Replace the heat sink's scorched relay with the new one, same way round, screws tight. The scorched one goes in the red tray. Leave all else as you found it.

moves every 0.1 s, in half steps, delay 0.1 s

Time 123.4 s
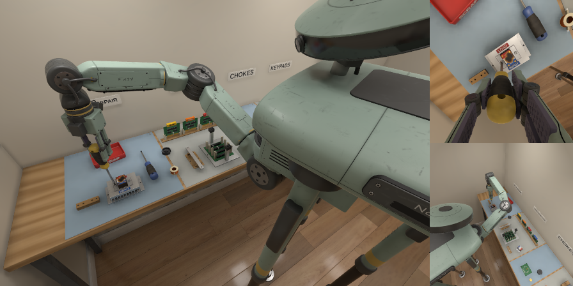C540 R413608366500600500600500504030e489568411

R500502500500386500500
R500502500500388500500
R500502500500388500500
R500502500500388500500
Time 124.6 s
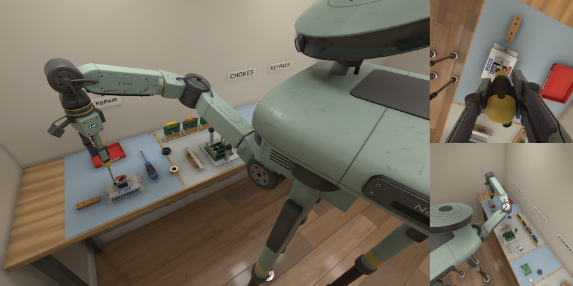C540 R413608366500600500414500550030e485576413

R499502501501388501500e504494501
R500502500501388501500
R500502500501390501500e499508501
R499502501500388500500e503492500
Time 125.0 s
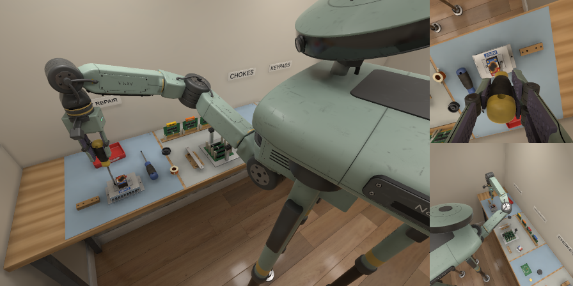C540 R413608366500600500405500468030e485576413

R499502501500386500500
R499502499500396500500
R499502499501434501500
R500502500500478500500
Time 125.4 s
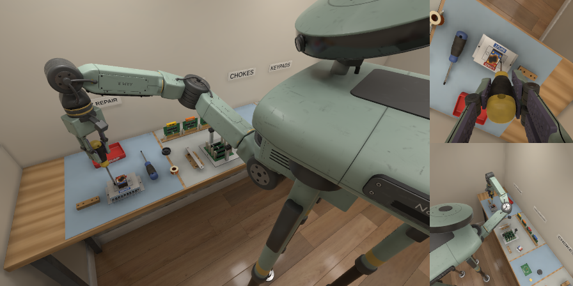C540 R413608366500600500456500410030e485577413

hold
hold
R500496500
R500488500500510500500
R500488500501550501500
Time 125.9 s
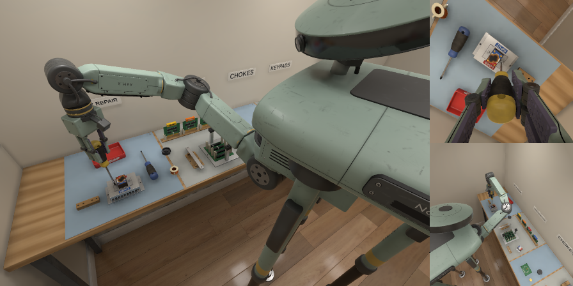C540 R413608366500600500460500408030e484578413

R500494500501590501500
R500498500499610501500
R500498500499612501500
R501500499500612500500
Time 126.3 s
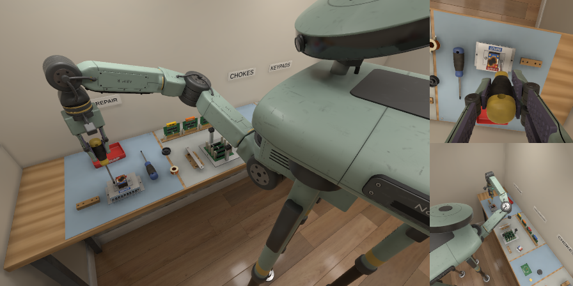C540 R413606366499600500417500445030e486574412

R500500500500610500500
R500500500499612501500
R500498500499614501500e515468493
R500498500500612500500e507484496
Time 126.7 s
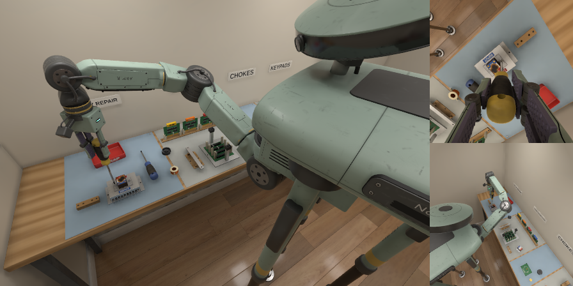C540 R413607366500600500404500527030e488569411

R500498500500610500500e501496499
R500502500500612500500e503498500
R500500500501610501500e500502500
R500500500501612501500
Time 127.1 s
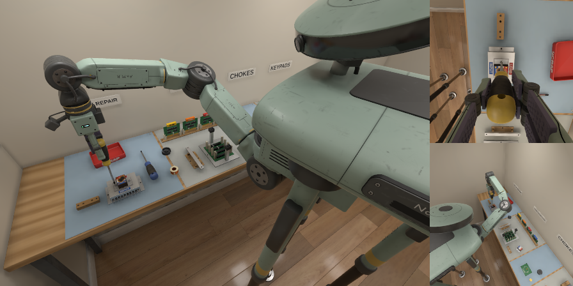C540 R413607366500600500457500590030e489566410

R499500499499612501500e499502501
R500500500499612501500
R500500500500612500500e497506500
R500498500500614500500
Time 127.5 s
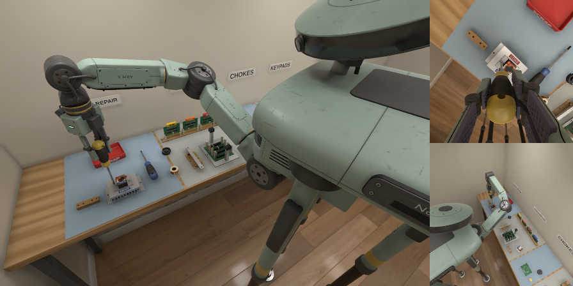C540 R413607366499600500539500592030e490565411

R500500500500612500500e497504500
R500500500500614500500e499504501
R500502500500612500500e503498500
R500500500500612500500e500500500
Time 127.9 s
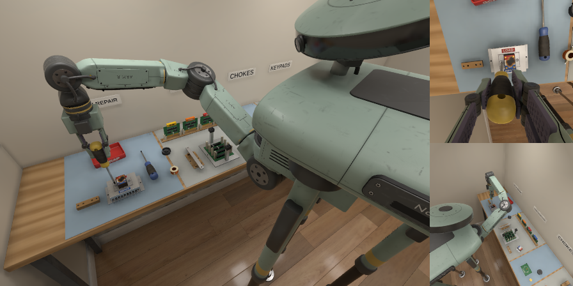C540 R413607366500600500596500529030e489566411

R500500500499604501500
R500506500500564500500
R500510500500514500500
R500508500500456500500
